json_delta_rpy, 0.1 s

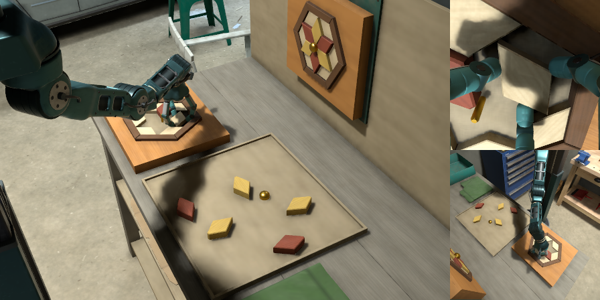R 501 410 42, 1 0 -100, 1 -100 0, 50, tips 0 -33 152, 30 17 152, -29 17 152. Base. Camera 43 -1060 1098, 31 72 -62, 90 -43 -6

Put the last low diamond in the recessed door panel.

{"arm": {"grip": 0.37, "thumb": {"thumb_x": 0.0, "thumb_y": -3.6, "thumb_z": 0.2}, "index": {"index_x": 3.5, "index_y": 1.6, "index_z": 0.2}, "middle": {"middle_x": -3.1, "middle_y": 1.4, "middle_z": 0.3}}}
